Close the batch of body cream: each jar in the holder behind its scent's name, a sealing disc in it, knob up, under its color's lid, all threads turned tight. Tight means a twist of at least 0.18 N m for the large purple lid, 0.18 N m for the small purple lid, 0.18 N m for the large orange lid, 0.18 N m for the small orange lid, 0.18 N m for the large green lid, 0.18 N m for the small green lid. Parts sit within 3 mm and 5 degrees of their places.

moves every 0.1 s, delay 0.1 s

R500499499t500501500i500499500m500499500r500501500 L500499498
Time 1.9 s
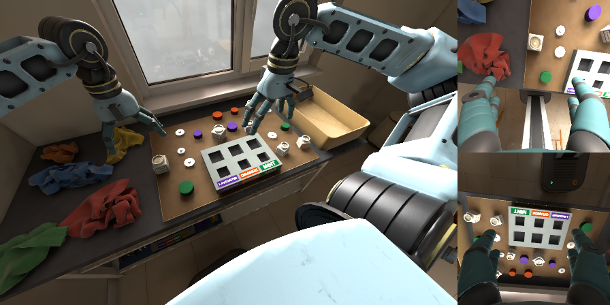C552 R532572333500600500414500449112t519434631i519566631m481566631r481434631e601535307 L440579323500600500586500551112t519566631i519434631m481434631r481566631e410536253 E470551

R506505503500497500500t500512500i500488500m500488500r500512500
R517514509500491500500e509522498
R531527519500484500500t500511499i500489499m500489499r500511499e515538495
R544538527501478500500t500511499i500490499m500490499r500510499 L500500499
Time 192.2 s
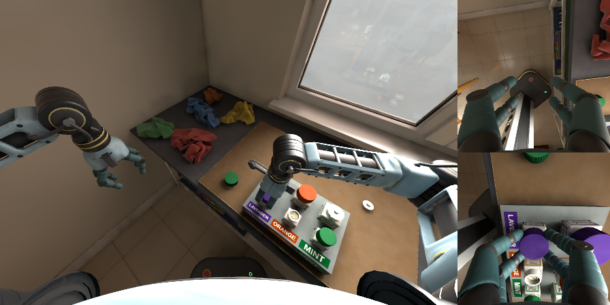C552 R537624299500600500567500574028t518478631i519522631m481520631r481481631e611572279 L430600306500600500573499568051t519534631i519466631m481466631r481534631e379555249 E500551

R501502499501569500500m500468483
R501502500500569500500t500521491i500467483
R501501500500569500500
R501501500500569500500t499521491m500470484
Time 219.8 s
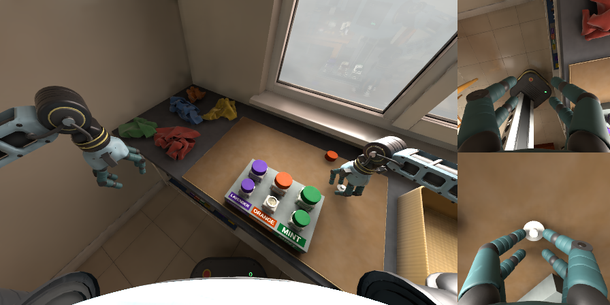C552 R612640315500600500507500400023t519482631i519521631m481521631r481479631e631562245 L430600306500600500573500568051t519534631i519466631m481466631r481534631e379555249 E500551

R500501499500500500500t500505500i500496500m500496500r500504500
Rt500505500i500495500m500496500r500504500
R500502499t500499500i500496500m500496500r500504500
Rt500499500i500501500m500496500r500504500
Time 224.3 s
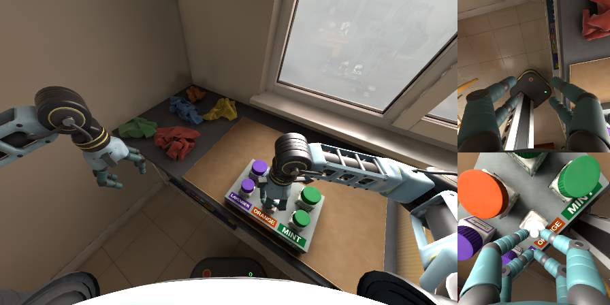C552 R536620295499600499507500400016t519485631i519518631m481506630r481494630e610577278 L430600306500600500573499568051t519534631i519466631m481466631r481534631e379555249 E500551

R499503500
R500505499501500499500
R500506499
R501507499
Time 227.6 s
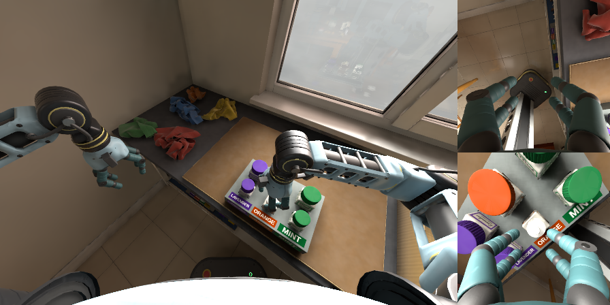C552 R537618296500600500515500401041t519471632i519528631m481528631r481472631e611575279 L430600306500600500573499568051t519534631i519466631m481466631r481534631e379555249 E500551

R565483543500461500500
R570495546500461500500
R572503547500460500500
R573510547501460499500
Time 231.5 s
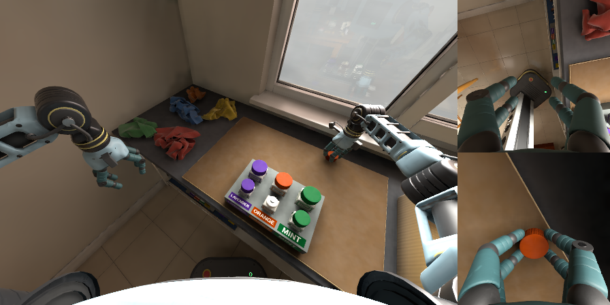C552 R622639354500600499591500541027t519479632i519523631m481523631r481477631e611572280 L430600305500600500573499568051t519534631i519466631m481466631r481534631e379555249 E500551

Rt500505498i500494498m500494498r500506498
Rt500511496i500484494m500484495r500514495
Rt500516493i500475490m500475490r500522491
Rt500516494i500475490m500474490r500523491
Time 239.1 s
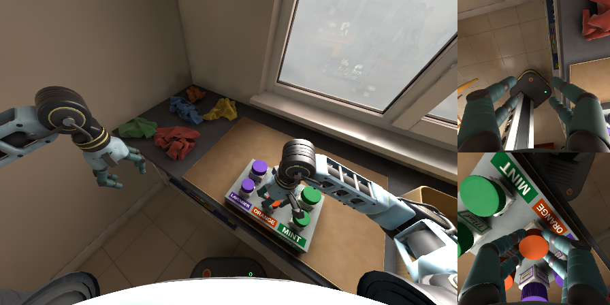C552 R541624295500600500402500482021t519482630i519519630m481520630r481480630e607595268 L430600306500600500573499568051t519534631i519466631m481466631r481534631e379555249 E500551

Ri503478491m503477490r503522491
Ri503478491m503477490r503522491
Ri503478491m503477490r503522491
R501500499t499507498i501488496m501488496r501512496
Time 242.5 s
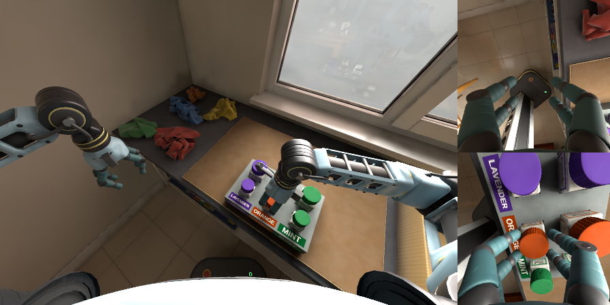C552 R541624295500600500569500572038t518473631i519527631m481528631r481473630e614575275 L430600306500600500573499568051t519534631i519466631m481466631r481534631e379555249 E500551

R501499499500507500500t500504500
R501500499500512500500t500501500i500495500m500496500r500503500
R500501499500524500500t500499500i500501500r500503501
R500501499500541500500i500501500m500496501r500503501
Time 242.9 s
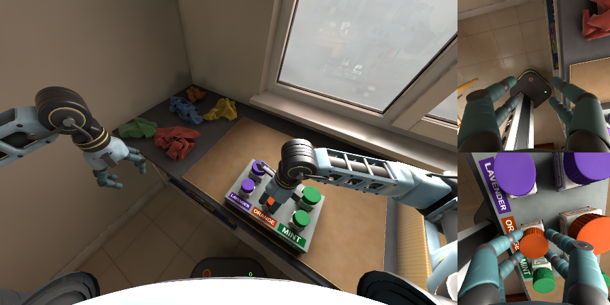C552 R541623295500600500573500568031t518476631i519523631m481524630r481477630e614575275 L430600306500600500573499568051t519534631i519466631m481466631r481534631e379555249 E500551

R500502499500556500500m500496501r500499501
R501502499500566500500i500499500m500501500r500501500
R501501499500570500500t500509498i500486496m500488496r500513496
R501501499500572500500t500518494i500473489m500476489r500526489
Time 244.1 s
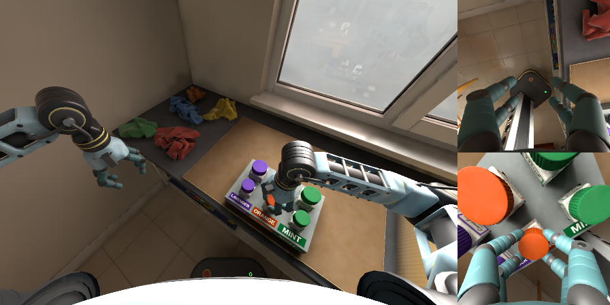C552 R541625295499600500521500402026t519479630i519521630m481517630r481483630e613582272 L430600306500600500573499568051t519534631i519466631m481466631r481534631e379555249 E500551

R502501499499567499500
R502501499499558499500
R502501499500549499500
R502502498500543500500
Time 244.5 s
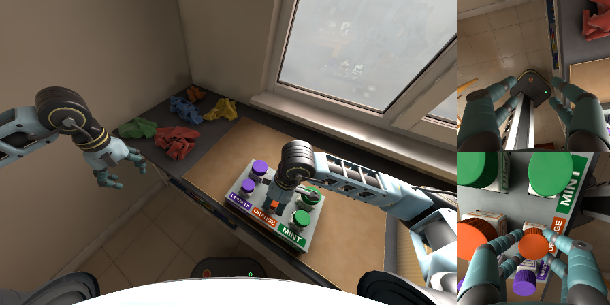C552 R541625295499600500453500412026t519479630i519521630m481517630r481483630e612585271 L430600306500600500573499568051t519534631i519466631m481466631r481534631e379555249 E500551

R502501498500541500500
R502501498500540500500
R502501498499540500500
R502502498499540500500
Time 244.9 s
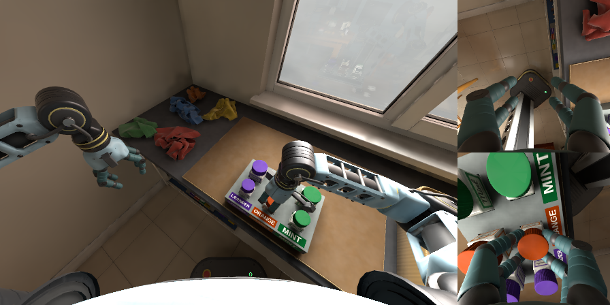C552 R541625295499600500421500439025t519479629i519520630m481517630r481483630e612587270 L430600306500600500573499568051t519534631i519466631m481466631r481534631e379555249 E500551

R501500499500497500500
hold
hold
hold
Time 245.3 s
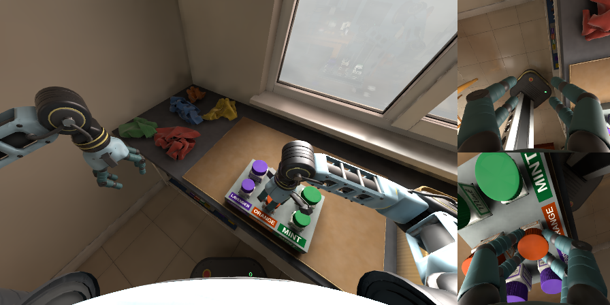C552 R541625295499600500417499444024t520480629i519520630m481516630r481483630e611588270 L430600306500600500573499568051t519534631i519466631m481466631r481534631e379555249 E500551

hold
R501499499500499500500t499515495i501474488m501477489r501525488
Rt499506499i500489497m500491497r500510497e502495502
Rt500499500i500501500m500501500r500499500
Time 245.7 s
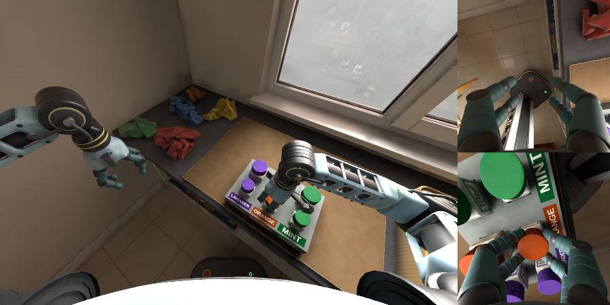C552 R541625296499600500419499441024t520480629i519520630m481517630r481482630e611587270 L430600306500600500573499568051t519534631i519466631m481466631r481534631e379555249 E500551

R501496499t500497500i500503500m500503500r500497500
R502485499t500496500i500503500m500504500r500497500e502486508
R505471501500500499500e505473513
R517457507e515457509
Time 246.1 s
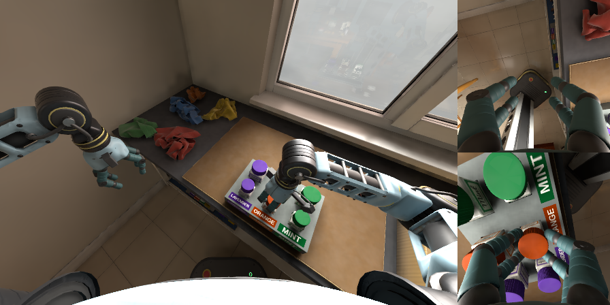C552 R541624295499600500419499441031t520476630i519524631m481520630r481479631e612586271 L430600306500600500573499568051t519534631i519466631m481466631r481534631e379555249 E500551

R532450515500500499500r500499499e522453498
R548451523t499501500i500501500m500503500r500496500
R558456527t499499500i500502500m500504500
R560463528t499498501m500504501r500496501
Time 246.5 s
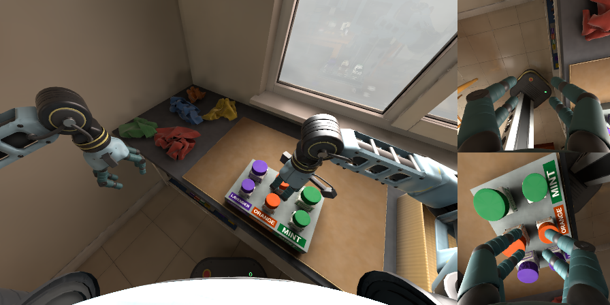C552 R550609300500600501419500441033t520475630i519525631m481523630r481477630e617573272 L430600306500600500573499568051t519534631i519466631m481466631r481534631e379555249 E500551

R557467527m500503501
R547471522
R536474517i500501500
R523482510m500501500r500499500
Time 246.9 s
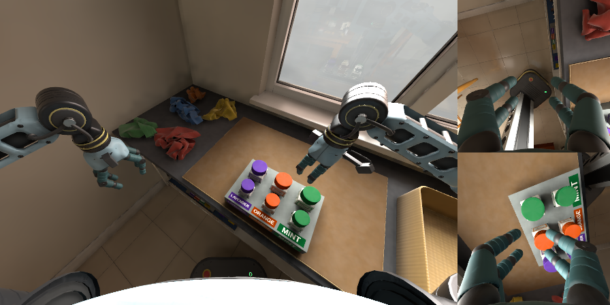C552 R565600308499600500419500441037t519473631i519526631m481526631r481474631e624565263 L430600306500600500573499568051t519534631i519466631m481466631r481534631e379555249 E500551

hold
hold
hold
hold
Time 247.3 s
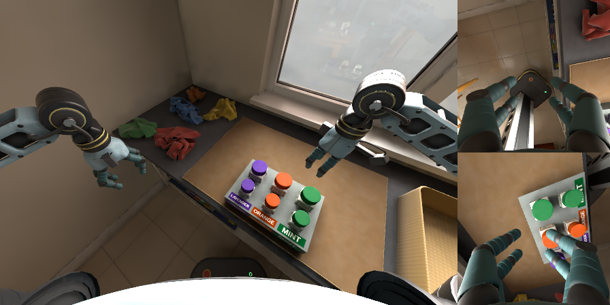C552 R571595311500600500419500441037t519473631i519527631m481527631r481473631e625563262 L430600306500600500573499568051t519534631i519466631m481466631r481534631e379555249 E500551

hold
hold
hold
hold
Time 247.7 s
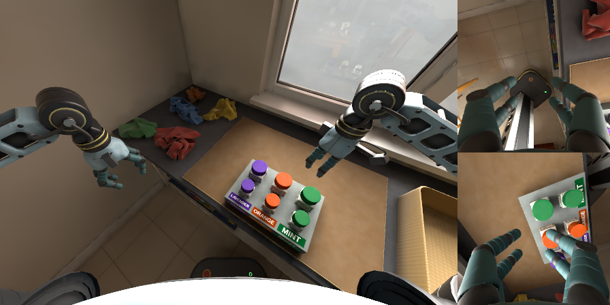C552 R571595311500600500419500441037t519473631i519527631m481527631r481473631e625563262 L430600306500600500573499568051t519534631i519466631m481466631r481534631e379555249 E500551

hold
hold
hold
hold
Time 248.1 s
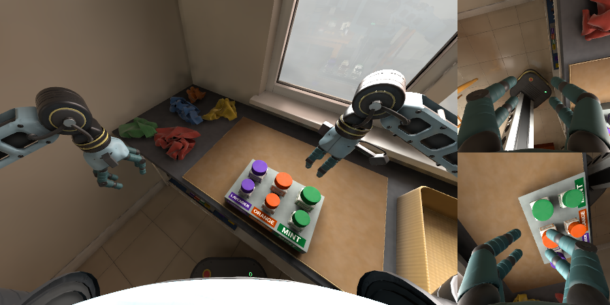C552 R571595311500600500419500441037t519473631i519527631m481527631r481473631e625563262 L430600306500600500573499568051t519534631i519466631m481466631r481534631e379555249 E500551

done
